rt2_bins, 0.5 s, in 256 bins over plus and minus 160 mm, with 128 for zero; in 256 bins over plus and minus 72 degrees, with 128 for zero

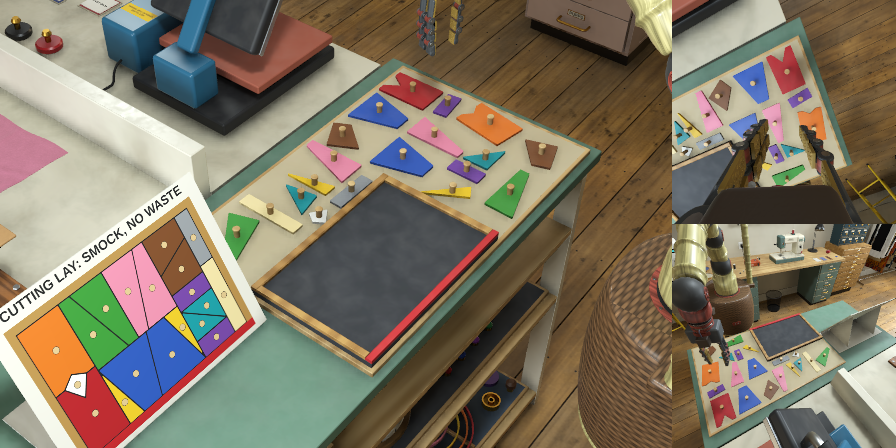R 728 -147 222, -2 1 -100, -30 -95 0, 49. Base. Camera -300 1231 1354, 50 -52 -69, -73 -69 -1

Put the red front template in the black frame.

0 190 101 59 128 128 113 207 128 128 128
